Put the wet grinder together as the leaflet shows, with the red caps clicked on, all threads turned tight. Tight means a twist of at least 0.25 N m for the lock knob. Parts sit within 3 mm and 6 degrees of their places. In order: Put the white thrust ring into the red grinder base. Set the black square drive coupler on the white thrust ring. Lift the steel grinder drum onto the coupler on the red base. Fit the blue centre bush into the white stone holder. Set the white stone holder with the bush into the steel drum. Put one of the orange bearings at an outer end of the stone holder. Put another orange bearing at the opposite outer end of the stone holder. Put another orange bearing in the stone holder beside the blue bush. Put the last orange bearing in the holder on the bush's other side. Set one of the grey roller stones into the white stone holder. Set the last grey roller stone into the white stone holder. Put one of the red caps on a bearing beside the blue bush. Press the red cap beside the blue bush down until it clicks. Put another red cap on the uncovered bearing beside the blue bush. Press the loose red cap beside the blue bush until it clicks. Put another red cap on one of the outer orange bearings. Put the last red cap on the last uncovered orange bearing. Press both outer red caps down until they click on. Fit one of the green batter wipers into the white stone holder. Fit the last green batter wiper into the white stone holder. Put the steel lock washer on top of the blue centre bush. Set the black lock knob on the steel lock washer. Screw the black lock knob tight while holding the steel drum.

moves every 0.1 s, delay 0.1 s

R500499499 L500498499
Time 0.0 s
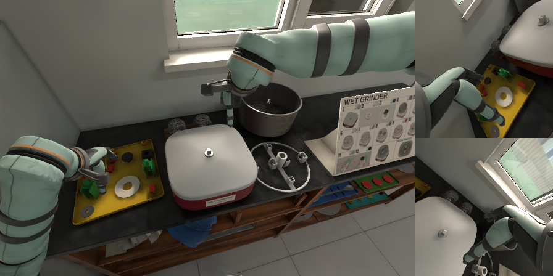C547 R514576345500600500491500600081t513490603i518589604m503590605e587519300 L437604313500600500509500400080t513510603i518411604m503410605e407615253

B501497501
B505487505
B509475511
B513464516
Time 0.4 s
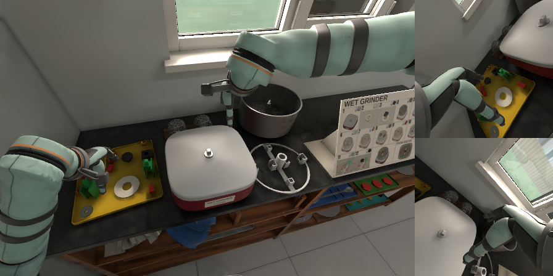C546 R515576346500600500491500600081t513490603i518589604m503590605e589519300 L438604313501600500509500400080t513510603i518411604m503410605e409615254

R509500502 B517455519
L505498500 B520447522
B522443524
B523442524
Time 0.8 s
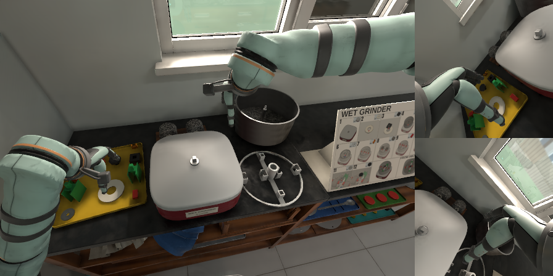C547 R515577346500600500491500600081t513490603i518589604m503590605e586519297 L438604313500600500509500400080t513510603i518411604m503410605e405615254

B522444524
B520448522
B517454519
B514463516
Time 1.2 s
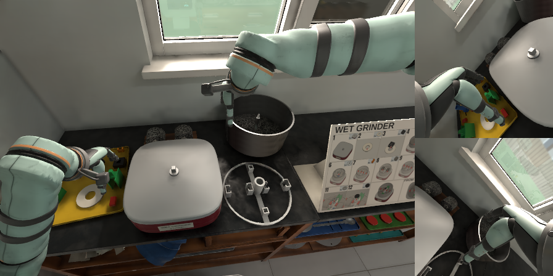C547 R514577345500600500491500600081t513490603i518589604m503590605e585519297 L437604313500600500509500400080t513510603i518411604m503410605e404615252

B510474511
B505486506
hold
hold
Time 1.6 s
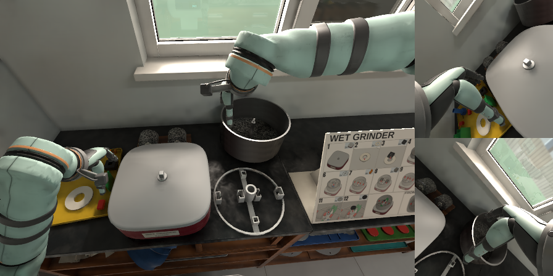C547 R514577345499600499491500600081t513490603i518589604m503590605e585519298 L436604312499600500509500400080t513510603i518411604m503410605e405615252

hold
hold
hold
Le498498501
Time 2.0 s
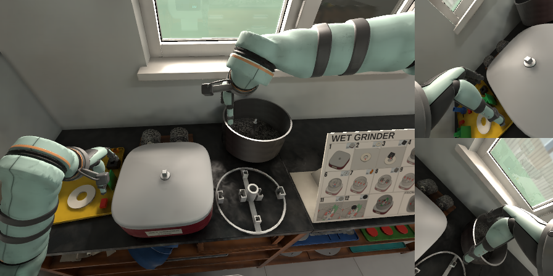C547 R515576345500600500491500600081t513490603i518589604m503590605e588519300 L437604313500600500509500400080t513510603i518411604m503410605e408615254

Le478486500
Le458471499
Le453461500
Le455454500
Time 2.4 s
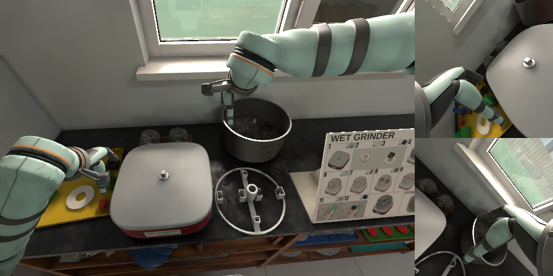C547 R514576345500600500491500600081t513490603i518589604m503590605e587519299 L437604313499600500509500400080t513510603i518411604m503410605e398609253

L501498499e460449501
Le466447501
Le473446502
Le479445502
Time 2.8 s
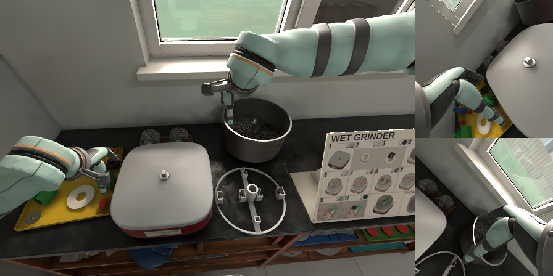C547 R515576345500600500491500600081t513490603i518589604m503590605e588519299 L437604313499600500509500400080t513510603i518411604m503410605e380587253

Le485447503
Le490450503
Le494454503
Le498463503
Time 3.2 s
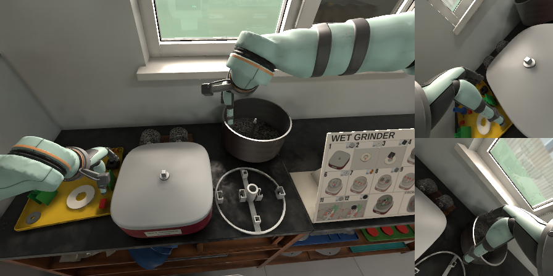C547 R515576345500600500491500600081t513490603i518589604m503590605e588519300 L437604313499600500509500400080t513510603i518411604m503410605e374564255

L500498499
hold
hold
R500500499 L501500499
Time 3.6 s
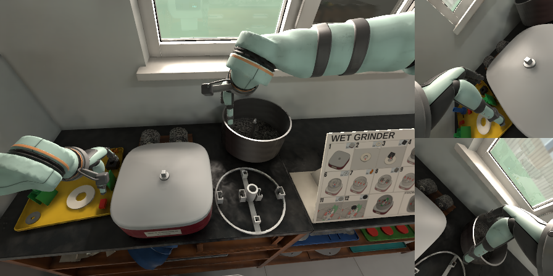C547 R514576345500600500491500600081t513490603i518589604m503590605e588519299 L437604313500600500509500400080t513510603i518411604m503410605e373555255

R501507499e499507502 L501507499e500509503
R501516500e500515504 L501515500e499518504
R501521501499500500500e500522506 L501520500499500500500e499525505
R500518501e501520506 L500519500e498524504
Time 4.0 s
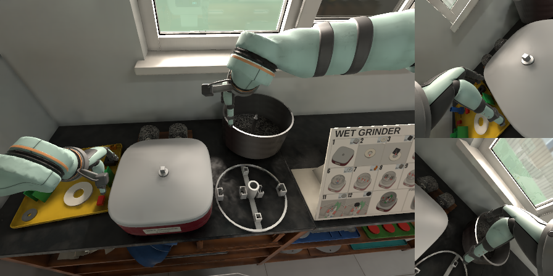C548 R515577343500600499491501600081t513490603i518589604m503590605e588517298 L438604311500600500509500400080t513510603i518411604m503410605e373554254

R501513498e501517504 L500514499e498519504
R501503496501500500500 L501505497501500500500e499510502
L501498497
hold
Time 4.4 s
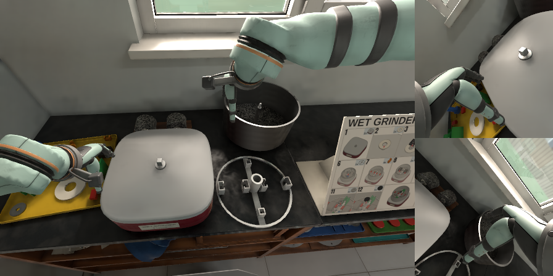C550 R515574338500600499491501600081t513490603i518589604m503590605e589516295 L438601306500600500509500400080t513510603i518411604m503410605e372554250

hold
hold
hold
Lt500502499i500498499
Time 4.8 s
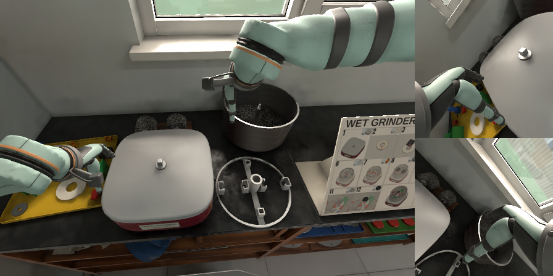C549 R515574339500600499491501600081t513490603i518589604m503590605e589516296 L438602307500600500509500400080t513510603i518411604m503410605e372554251

Lt500507497i500491496m500495498
Lt498514492i500485491m500487492
Lt499517489i500483489m500485490
Lt498514490i500486489m500485489
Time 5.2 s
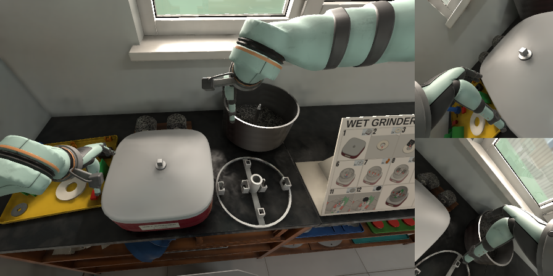C549 R515574339500600499491501600081t513490603i518589604m503590605e589516296 L438602307500600500509500400080t512520599i518402600m503403601e372554251

Lt499508492i500490491
Lm500494495
hold
Lt502500500i500503502m500501501
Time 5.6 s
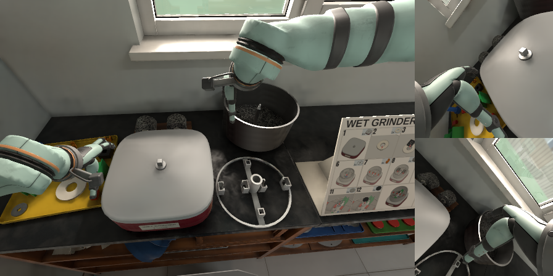C549 R515575339500600499491501600081t513490603i518589604m503590605e589516296 L438602307500600500509500400080t511530590i518390591m503391592e372554251

L492501500501502500500t502495505i500510507m500508506
L480505502501506500500t502490509i500513510m500512509
L465511504501510500500t501489509i500513509m500512509
L452516507501513500500i500507504m500511507
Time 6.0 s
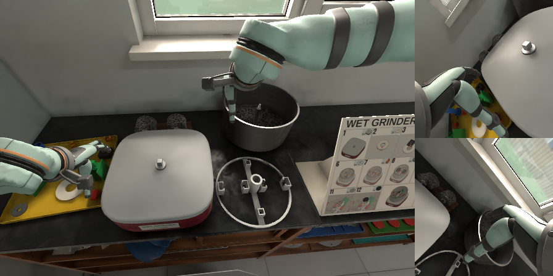C549 R515575339500600499491501600081t513490603i518589604m503590605e589516296 L432604308500600500503500400080t513524595i518400598m503399598e370552245

L445518508502515500500t500495502i500506503m500505503
L443518508502516500500t500495502m500504502
L448519508502515500500t500495502m500501500
L455521507502513500500t500490503i500510503m500507502
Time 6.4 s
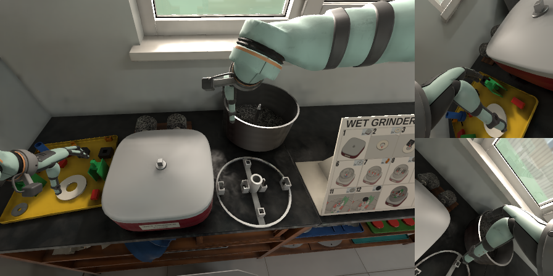C549 R515574339500600499491501600081t513490603i518589604m503590605e589516296 L407613311500600502480502402080t513517600i518407602m503406603e368542230

L466529505502509500500t500504498i500501501m500501501
L478538504502506500500t500499500i500501500
L487538501501504500500t500478504i500512503m500506501
L493529500500503501500t500499501i500498499m500499499
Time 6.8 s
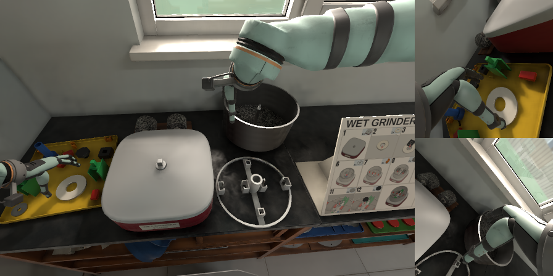C549 R515575339500600499491501600081t513490603i518589604m503590605e589516296 L394627314502600504468504405080t513514601i518411604m503408604e367546229

L497517500t500505499i500496499m500499500
Lt500511497i500491497m500495499
hold
hold
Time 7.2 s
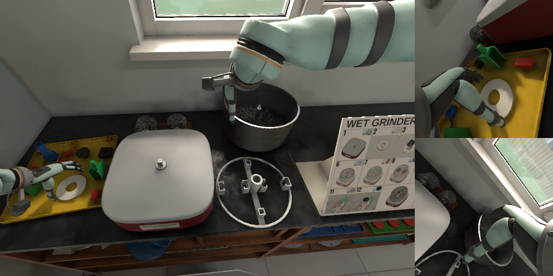C549 R515575339500600499491501600081t513490603i518589604m503590605e589516296 L392634314501600504467504406080t513513602i518409603m503408604e367552231

hold
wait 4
L502497498
hold
L502497498
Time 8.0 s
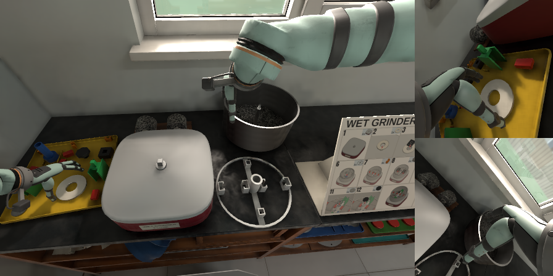C549 R515575339500600499491501600081t513490603i518589604m503590605e589516296 L392634314501600504467504406080t513513601i518408602m503407604e367552231

hold
hold
hold
L501502499501500500500
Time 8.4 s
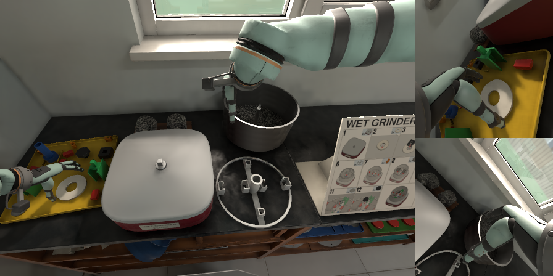C549 R515575339500600499491501600081t513490603i518589604m503590605e589516296 L393634314501600504467504406080t513513601i518408602m503407604e367552231

L501506498
L501508498
L501508499
L501507499
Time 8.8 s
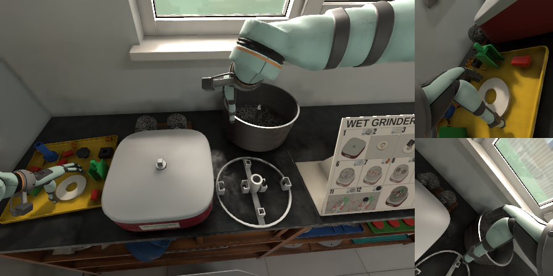C549 R515575339500600499491501600081t513490603i518589604m503590605e589516296 L393637313501600504467505406080t513513601i518408602m503407604e367553231

L501507499
hold
hold
hold
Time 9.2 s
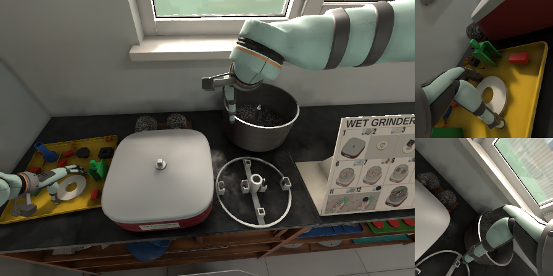C549 R515575339500600499491501600081t513490603i518589604m503590605e589516296 L393639314501600504467504406080t512514601i518408602m503407604e367556231

hold
Lt500496502i500504502m500505501
Lt500491503
Lt500491503i500504502m500504501
Lt500496502i500503501m500503501
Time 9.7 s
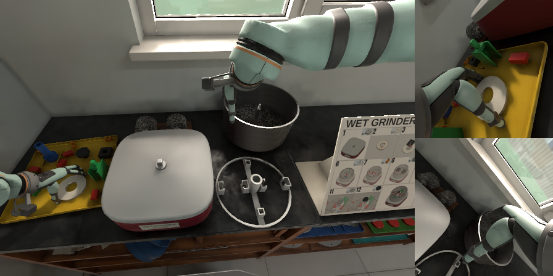C549 R515575339500600499491501600081t513490603i518589604m503590605e589516296 L392639313501600504467504406080t512513602i518411604m503411604e367556232

Lt500496502i500503501m500505501
hold
Lt500495502i500503501
Lt500494502
Lt500497501m500501500
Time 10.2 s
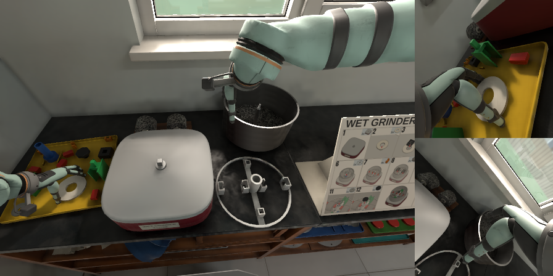C549 R515575339500600499491501600081t513490603i518589604m503590605e589516296 L392639314501600504467504406080t512512603i518415605m503413605e367556231

Lt500493502i500504501m500502500
Lt500490503i500505501m500503500
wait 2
Lm500503501
Li500504501
hold
L501500499
hold
L501499500
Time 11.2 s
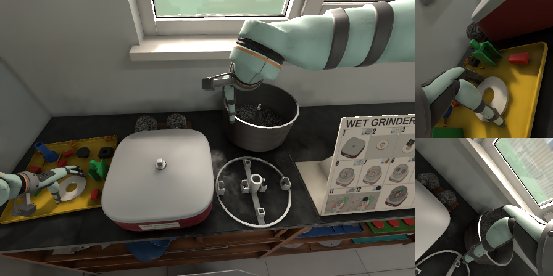C549 R515575339500600499491501600081t513490603i518589604m503590605e589516296 L393639314501600504467504406080t512511603i518416606m503415605e367556231

L501497499
L501496499
L501495499
L501493499
L501492499
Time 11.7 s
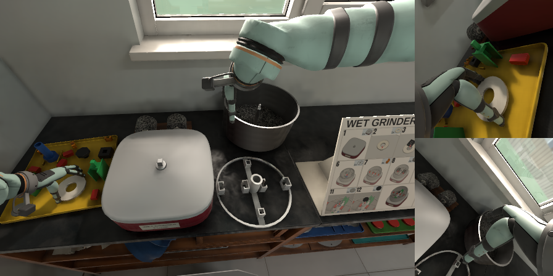C549 R515575339500600499491501600081t513490603i518589604m503590605e589516296 L393638313501600504467504406080t512511603i518416606m503415606e367555231

L501493499
hold
hold
hold
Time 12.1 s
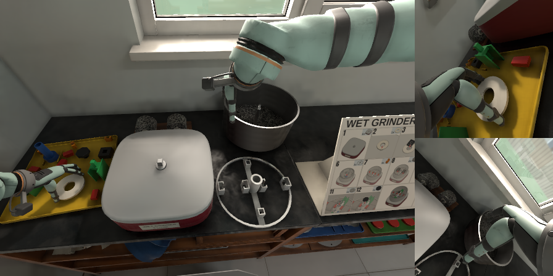C549 R515575339500600499491501600081t513490603i518589604m503590605e589516296 L393636313501600504467505406080t512510603i518416606m503415606e367553231

L501496500
L501493499
L501490499
L502488499
L503483499
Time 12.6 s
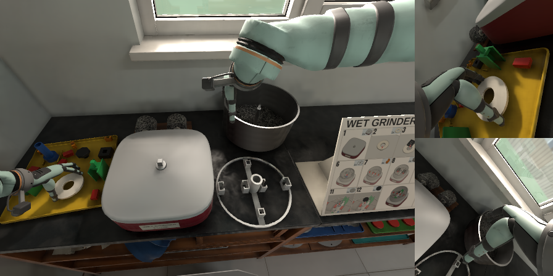C549 R515575339500600499491501600081t513490603i518589604m503590605e589516296 L393634313501600505467505406080t512510603i518416606m503415606e367552230

L505477499500501500500
L509467500500502500500t501492502i499505501
L513460500500503500500
L522461500500506500500
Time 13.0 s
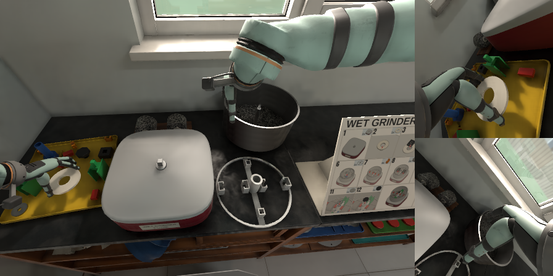C549 R515575339500600499491501600081t513490603i518589604m503590605e589516296 L395624314501600505465505406080t512510603i518416606m503415606e368546229

L532466501500509500500
L541472502499511500500
L546478502499512500500
L548483502500512500500
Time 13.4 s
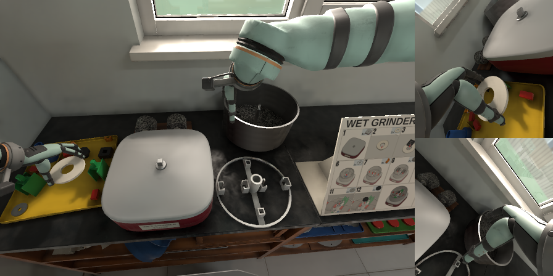C549 R515575339500600499491501600081t513490603i518589604m503590605e589516296 L407610314501600504454504411080t513510603i517416606m503415606e368541230

L549486502500513499500t499492502m501503500e503515526
L550487502500513499500
L551489502500513500500
L550490502500513500500
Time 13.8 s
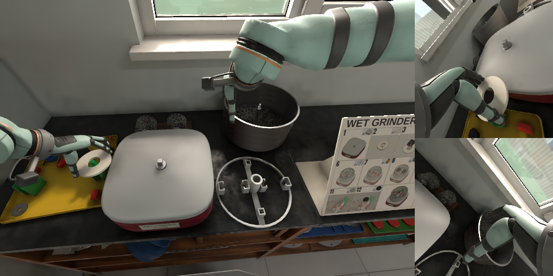C549 R515574339500600499491501600081t513490603i518589604m503590605e589516296 L428604316502600503438504422080t513510603i517416606m504415605e369547239

L550490502500513500500
L551491502500514500500
L550494502500513500500
L546498501500512500500
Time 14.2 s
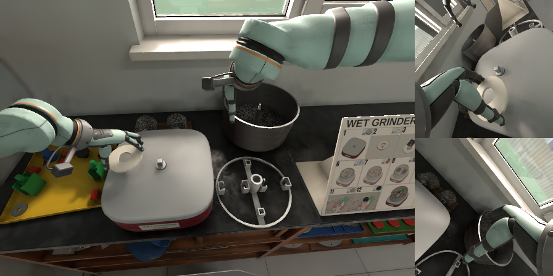C549 R515574339500600499491501600081t513490603i518589604m503590605e589516296 L450600317502600502423503436080t512510603i517416606m504414605e375555256

L540502501500511500500
L527507501500507500500
L515510500500504500500
L506506499
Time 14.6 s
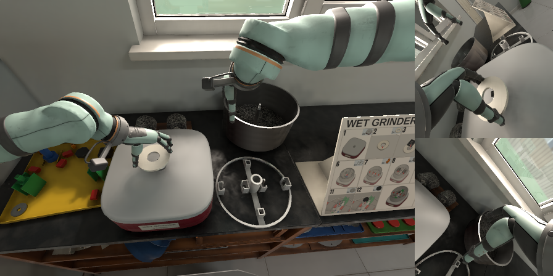C549 R515574339500600499491501600081t513490603i518589604m503590605e588516295 L467602318502600501414502448080t512510603i517416606m504414605e383561269

L502501498
hold
hold
hold
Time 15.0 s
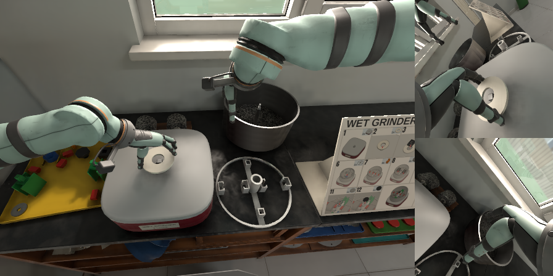C549 R515574339500600499491501600081t513490603i518589604m503590605e589516296 L469604318502600501413502450080t512510603i517416606m504414605e384562270

hold
hold
L499499499
hold
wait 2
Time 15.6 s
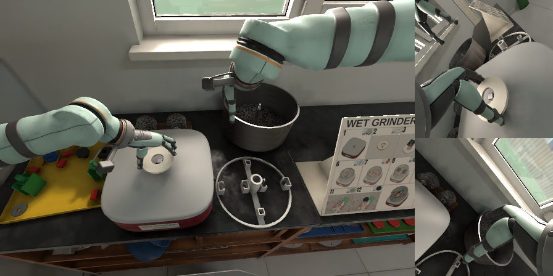C549 R515574339500600499491501600081t513490603i518589604m503590605e589516295 L468604318502600501414502450080t512510603i517416606m504414605e384562269

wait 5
L501510500502500500500
L502520501503500500500
L502518501
L501511500501500500500
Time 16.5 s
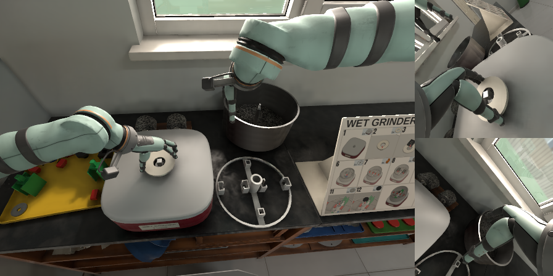C549 R515574339500600499491501600081t513490603i518589604m503590605e589516296 L469610319502600504413503450080t512510603i517416606m504414605e384566269

L500505499
L500502499
hold
hold
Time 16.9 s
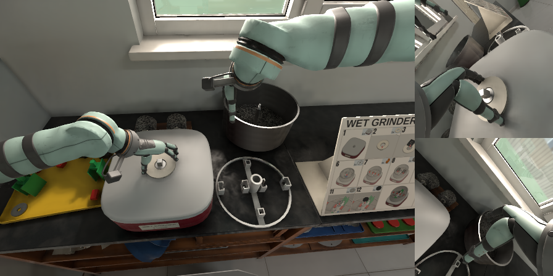C549 R515574339500600499491501600081t513490603i518589604m503590605e589516296 L469612319502600504414504450080t512510603i517416606m504415605e385568269

hold
L500501499t499496501i500503501m500502500
L500502499t499500500i499500500m499500500
Lt500501500i500499500m500499500
L500502499t500501500i500498500m500498501
Lt500502499i500498499m500497500
L500501499t500503499i500498499m500496500
L500495499t501505497i500494497m500492498
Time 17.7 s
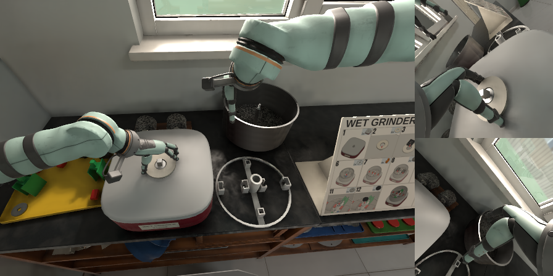C549 R515575339500600499491501600081t513490603i518589604m503590605e588516296 L469612319502600505414504450080t512512603i517414605m503413605e385568269

L500489499i500492496m500492497
L500485499t501501499i500493497m500497499
L500486498t500498501
L501490498t500497501i501497498
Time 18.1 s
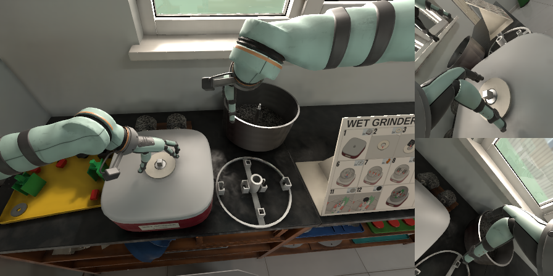C550 R515574339500600499491501600081t513490603i518589604m503590605e589516295 L469609319502600504414504450080t513517600i517411604m503405603e384566269

Lt500498501m500501500
hold
hold
L500499499
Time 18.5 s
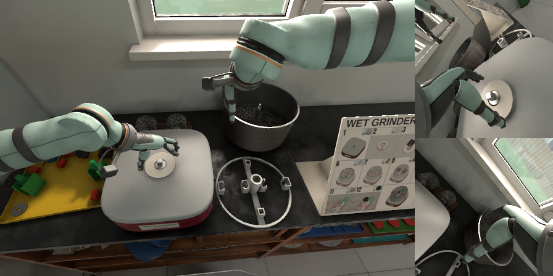C549 R515574339500600499491501600081t513490603i518589604m503590605e589516295 L469607319502600504414504450080t513513602i518411604m503407604e384565269

hold
Lt500499501i500498499m500501501
Lt500498501i500499500m500502501
Lt500497502m500503502
Li500499500
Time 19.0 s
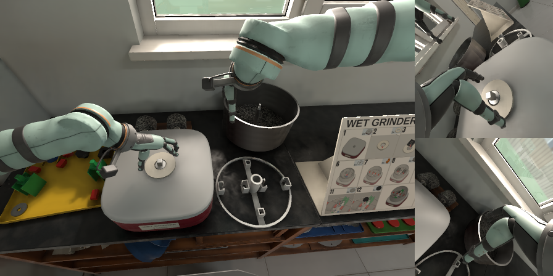C549 R515574339500600499491501600081t513490603i518589604m503590605e589516295 L469607319502600504414504450080t513513602i518411604m503408604e384565269

hold
Lm500501500
hold
L499498500500499500500t500493501i500503501m500503500
L491496504500494500500t500488501i500508501m500508500
L480494509500489500500t500485501i500512501m500512500
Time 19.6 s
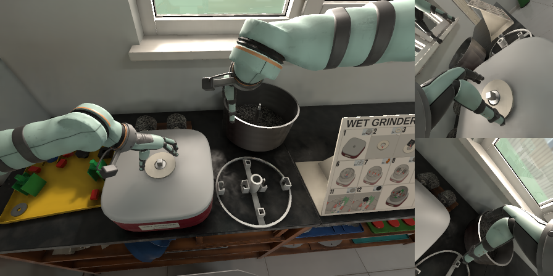C549 R515574339500600499491501600081t513490603i518589604m503590605e589516295 L468607319502600504414504449080t513509604i518412605m503411605e384564269

L466496515500482501500t500487500m500512500
L456499520499475501500t499495500m500512500
L450500523499472500500t499496500i500505499m500505500
L448500524499471500500i500501499m500504500
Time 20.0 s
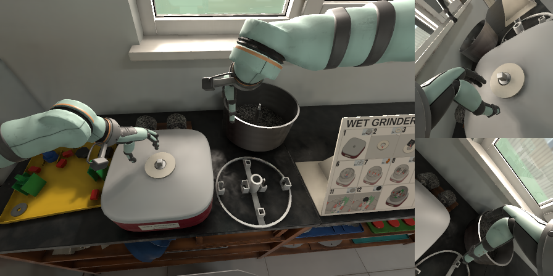C549 R515574339500600499491501600081t513490603i518589604m503590605e589516296 L455606326500600504430503429056t513494604i518425606m503425605e379561263

L447500525499470500500t500498500i500502500m500502500
L447501525499470500500t500498500i500499500m500501500
L448503524499471501500t501494500i500503500m500502500
L450507523500472501500t500499500i500499500m500501500
